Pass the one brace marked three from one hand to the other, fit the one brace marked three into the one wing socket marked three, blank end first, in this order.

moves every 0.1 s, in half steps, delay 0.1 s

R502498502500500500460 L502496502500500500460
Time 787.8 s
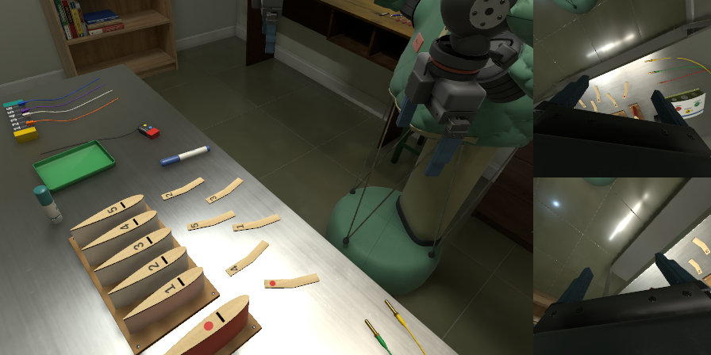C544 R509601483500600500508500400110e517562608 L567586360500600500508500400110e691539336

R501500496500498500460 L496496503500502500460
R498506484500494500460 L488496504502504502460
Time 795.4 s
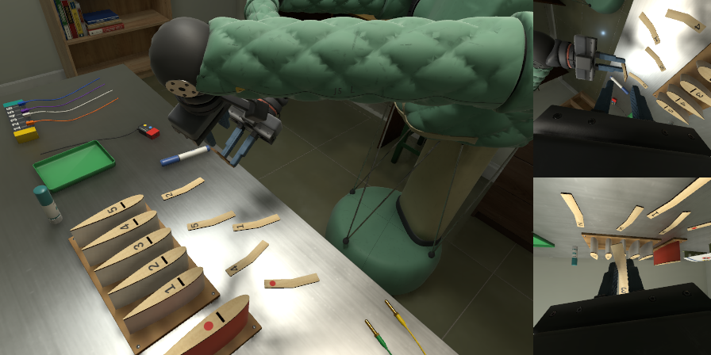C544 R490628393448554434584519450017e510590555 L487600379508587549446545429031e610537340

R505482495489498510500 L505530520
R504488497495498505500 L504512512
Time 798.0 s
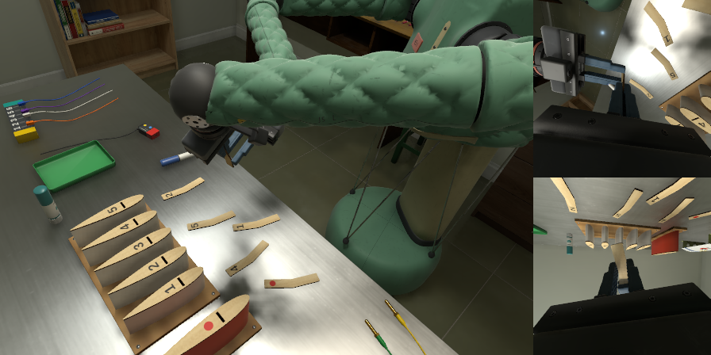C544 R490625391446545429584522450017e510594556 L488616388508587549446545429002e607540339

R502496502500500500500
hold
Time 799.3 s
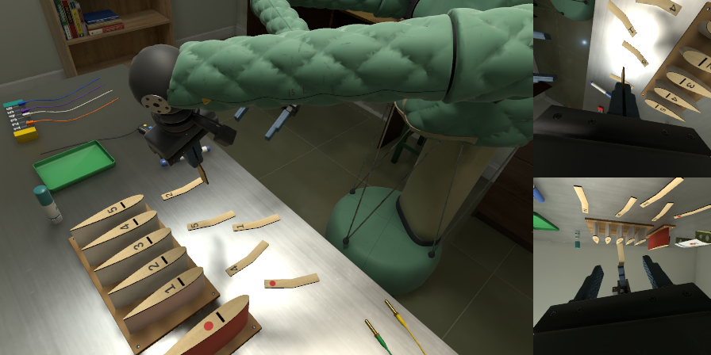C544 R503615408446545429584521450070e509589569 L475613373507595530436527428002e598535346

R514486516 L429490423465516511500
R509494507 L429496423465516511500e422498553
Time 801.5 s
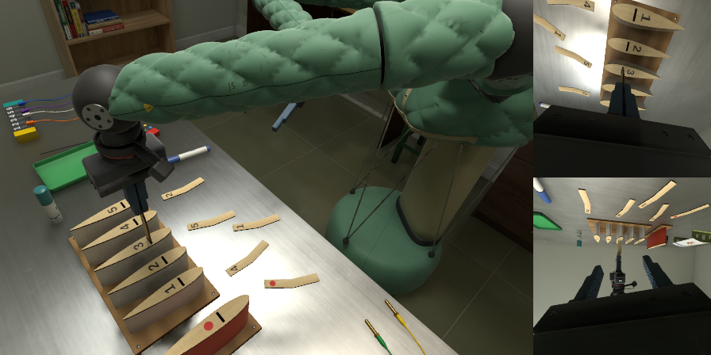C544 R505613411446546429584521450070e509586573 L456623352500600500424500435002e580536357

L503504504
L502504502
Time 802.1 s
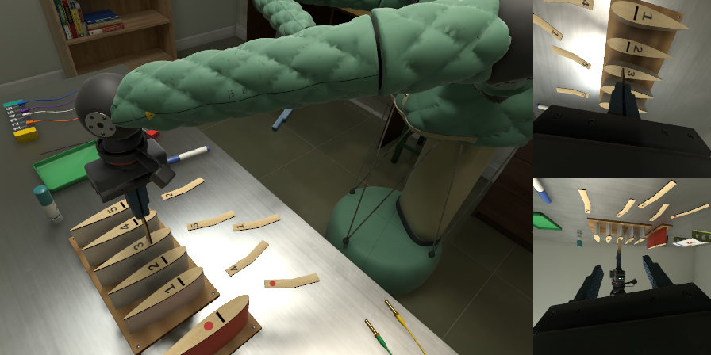C544 R505613411446546429584521450070e509586573 L456625352500600500424500435002e580537356

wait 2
L502504502
L502514502
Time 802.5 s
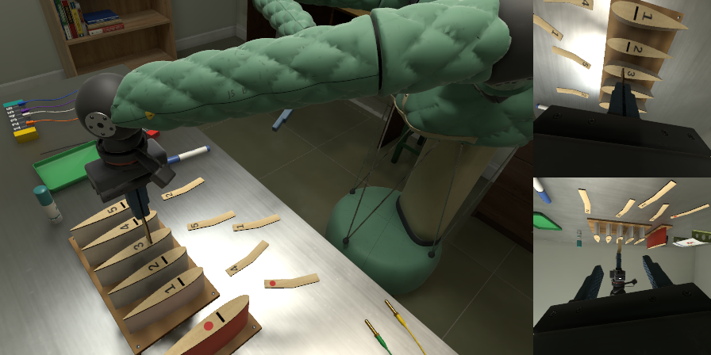C544 R505613411446546429584521450070e509586573 L456625352500600500424500435002e580537356

L502524502
L502526502
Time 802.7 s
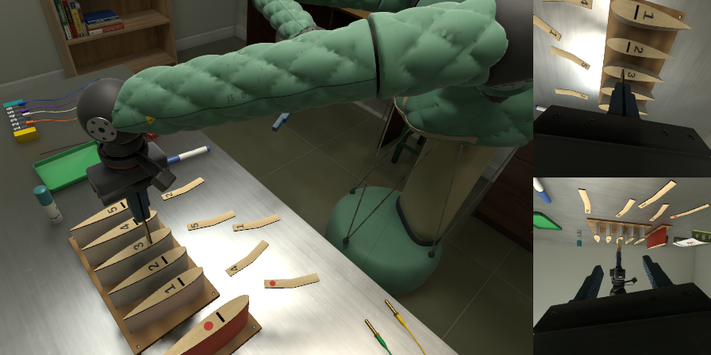C544 R505612411446546429584521450070e509586573 L456628352500600500424500435002e579537356

L502526502
L504522501
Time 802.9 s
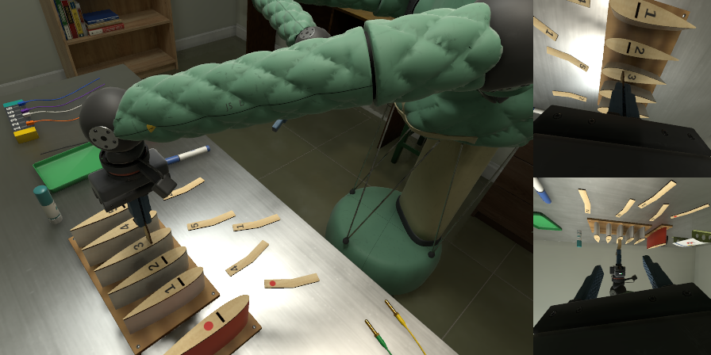C544 R505613411446546429584521450070e509586573 L456631352500600500424500435002e579539356

L504518503
L502512502
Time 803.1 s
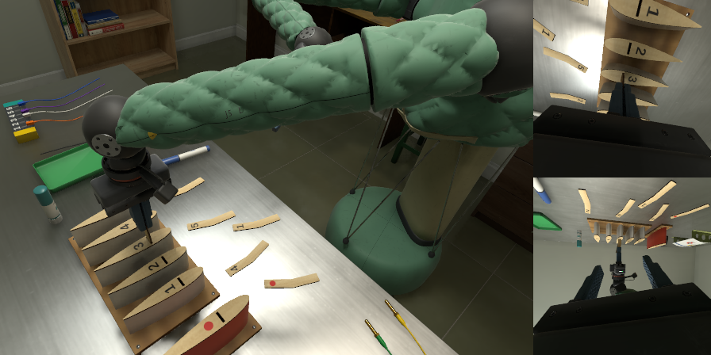C544 R505613411446546429584521450070e509586573 L456634352500600500424500435002e578540356

L502506502
L502504502
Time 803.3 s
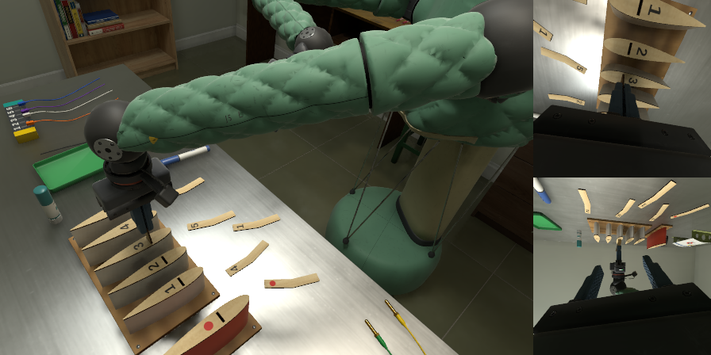C544 R505613411446546429584521450070e509586573 L456635352500600500424500435002e578541355

hold
hold
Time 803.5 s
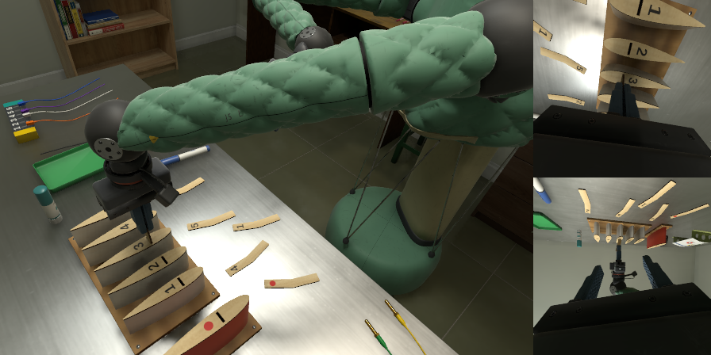C544 R506612411446545429584521450070e509586573 L456635352500600499424500435002e578541355

L502500502
L502498502500500500528
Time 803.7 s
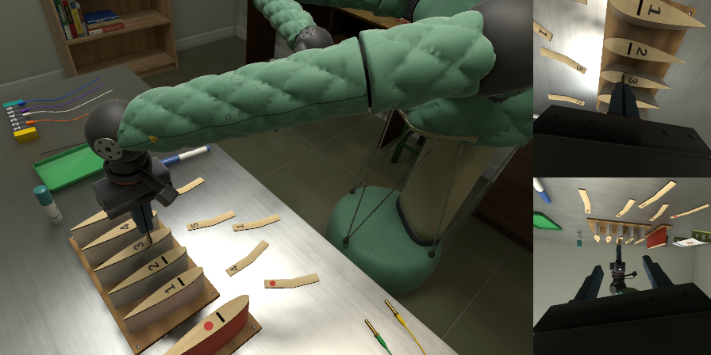C544 R505612411446546429584521450070e509586573 L456635352500600499424500435002e578541356

L502496502
hold
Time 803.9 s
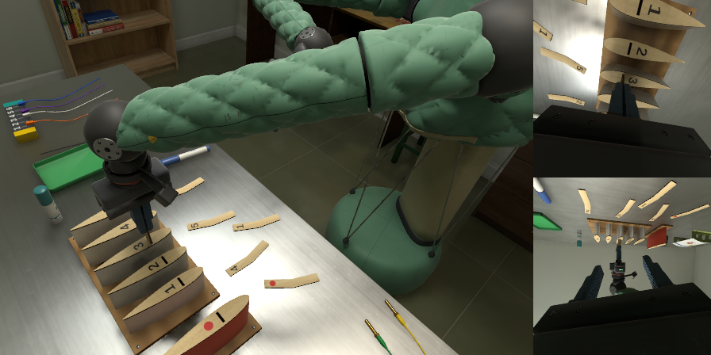C544 R505613411446546429584521450070e509586573 L456635352501600500424500435002e578541356

hold
hold
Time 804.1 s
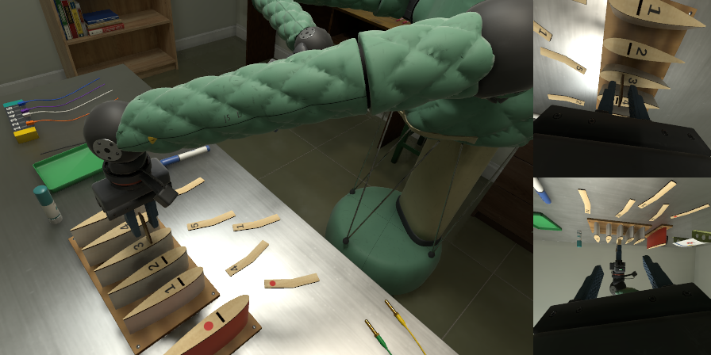C544 R505613411446546429584521450070e509586573 L455636352501600500424500435030e578541356

hold
hold
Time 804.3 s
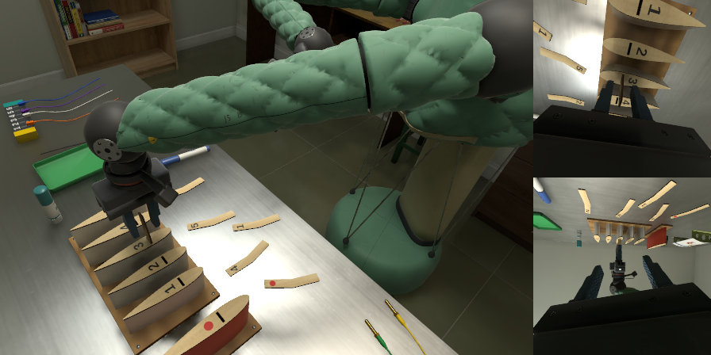C544 R505613411446546429584521450070e509586573 L456635352500600500424500435030e578541356

L502488502
L502476502
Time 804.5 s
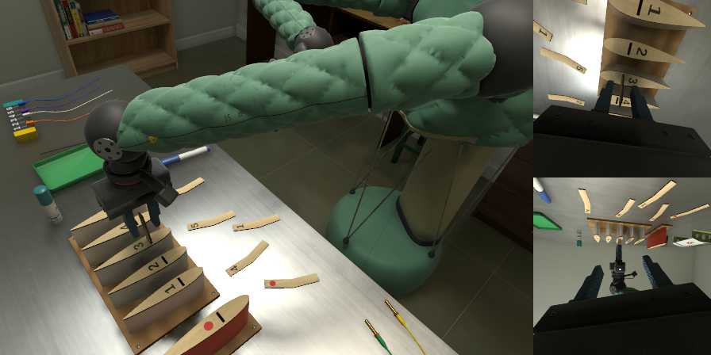C544 R505612411446546429584521450070e509586573 L456635352500600500424500435030e578541355

L502450502e488496514
L504424503e490484517
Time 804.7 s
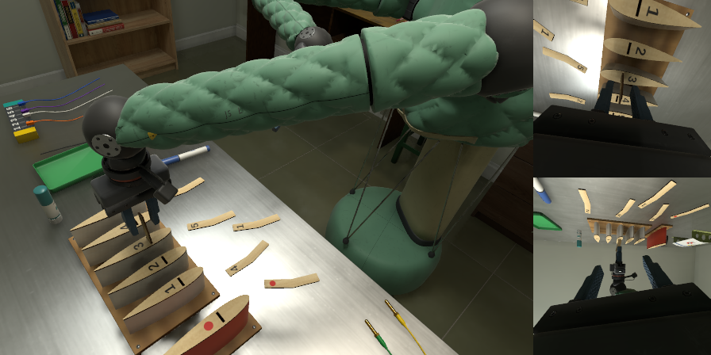C544 R505613411446546429584521450070e509586573 L456633352500600500424500435030e578540356

L504404503
L503406504
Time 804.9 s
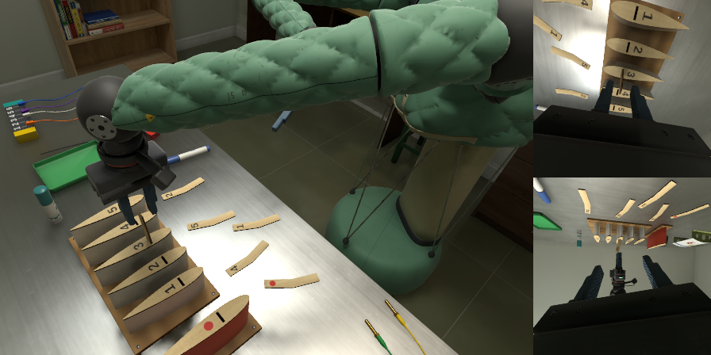C544 R505613411446546429584521450070e509586573 L456624352500600500424500435030e580537356

L500426502
L500454502
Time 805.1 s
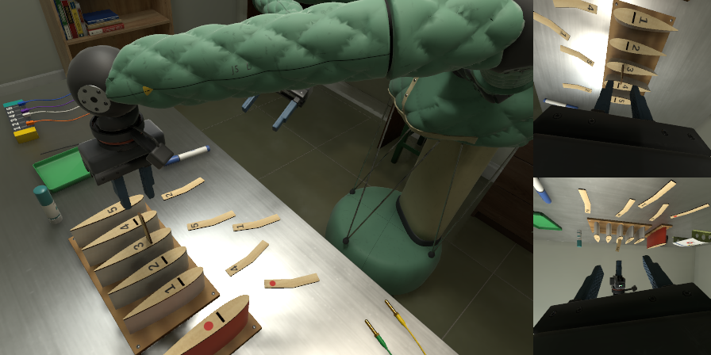C544 R506612411446545429584521450070e509586573 L456614353500600500424500435030e581533357

L502476502
hold
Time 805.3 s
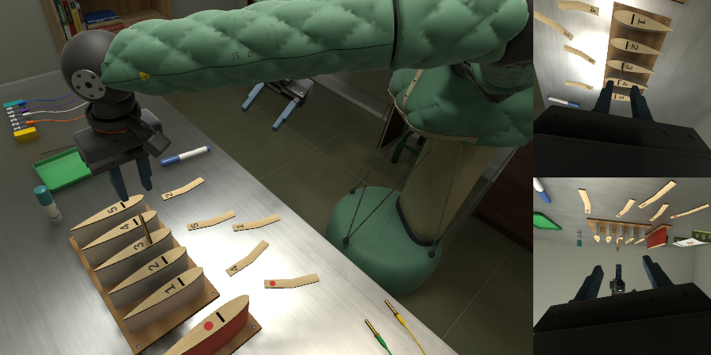C544 R505613411446546429584521450070e509586573 L456611352500600500424500435030e582532358

hold
hold
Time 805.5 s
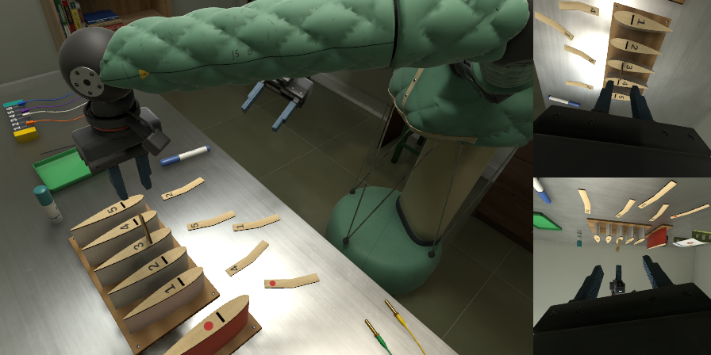C544 R505613411446546429584521450070e509586573 L456610352500600500424500435030e582532358

hold
hold
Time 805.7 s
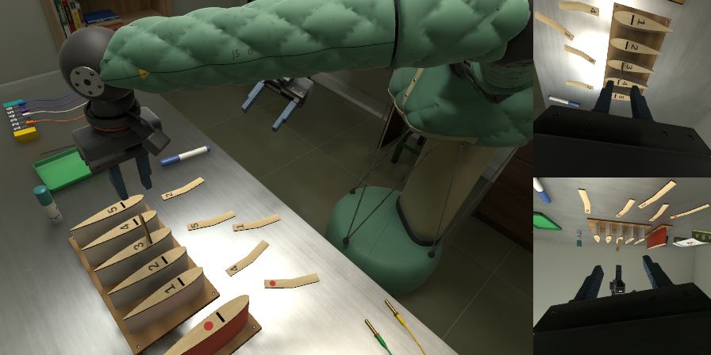C544 R505613411446546429584521450070e509586573 L456610352500600500424500435030e582532358

hold
hold
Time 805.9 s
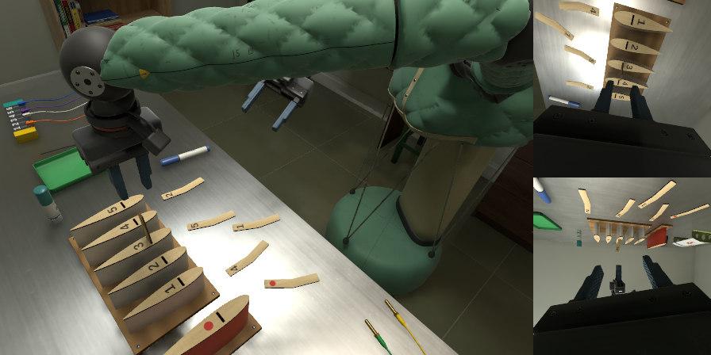C544 R505612411446546429584521450070e509586573 L456610352500600500424500435030e582532358

hold
hold
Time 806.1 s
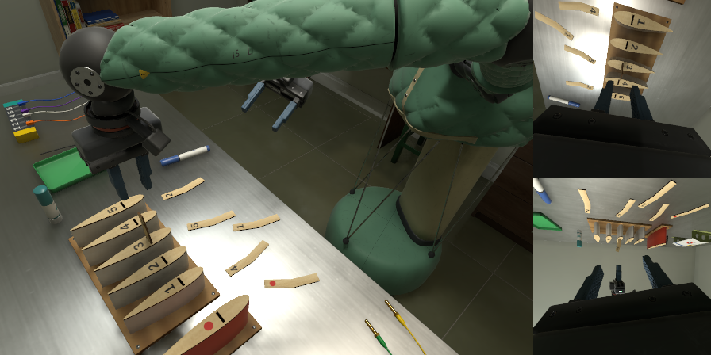C544 R505613411446546429584521450070e509586573 L456610352500600500424500435030e582532358

done
